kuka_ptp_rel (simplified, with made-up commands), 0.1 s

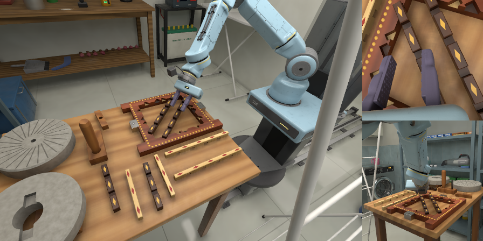R joints 55 53 58 113 -124 7 -116, 639 -56 87, 65 37 -66, 50 -87 1, 34. Torso joints 465. Base. Camera 873 411 492, -36 -63 -68, -89 45 6

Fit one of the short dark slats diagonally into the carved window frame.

PTP_REL {A1 -1.89, A2 0.11, A3 1.60, A4 0.54, A5 -3.53, A6 8.05, A7 4.72}
